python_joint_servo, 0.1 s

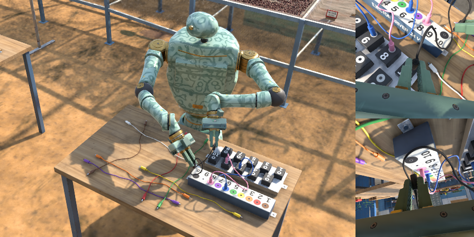R joints 88 6 -68 51 -114 57 144, 729 50 111, 43 63 -65, -83 56 -1, 12. L joints 100 32 -97 117 71 -110 133, 585 128 110, 75 14 -65, 18 -98 -1, 12. Torso joints 238. Base. Camera 2027 161 1341, -79 -11 -61, -17 98 4
right.servo_j([1.533, 0.104, -1.181, 0.883, -1.996, 0.990, 2.521])
right.gripper.move(0.012)
left.servo_j([1.740, 0.555, -1.686, 2.037, 1.236, -1.920, 2.330])
left.gripper.move(0.012)
torso.move(0.238)
base.move(0.000, 0.000, 0.000)

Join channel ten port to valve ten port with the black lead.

right.servo_j([1.526, 0.046, -1.167, 0.787, -1.977, 0.961, 2.480])
right.gripper.move(0.000)
left.servo_j([1.718, 0.550, -1.691, 1.993, 1.182, -1.882, 2.296])
left.gripper.move(0.000)
